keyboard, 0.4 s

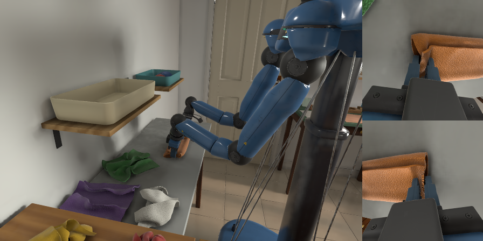R 19 556 1191, -23 94 -24, 16 28 95, 13. L -26 557 981, -10 94 32, 26 -29 92, 16. Base. Camera 577, 1 35 94, 100 -2 0

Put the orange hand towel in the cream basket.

R> a1 s4 k3 x6 L> d2 w4 i3 l1 x9
